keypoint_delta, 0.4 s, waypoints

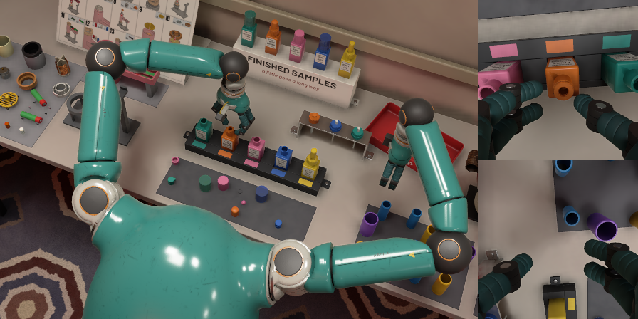R 400 1341 847, -1 100 -1, -40 -1 -91, 47, tips 0 -33 145, 12 31 147, -12 31 147. L 6 1400 1033, 0 100 1, -87 0 50, 28, tips 0 23 145, 12 -22 147, -12 -22 146. Base. Camera 1520, 1 84 55, 100 -2 0

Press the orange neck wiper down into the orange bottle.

R500500500502501504498501496t500500500i500501500m500501500 L520505484484496509492502505t500500500i500500500m500500500 B500500500
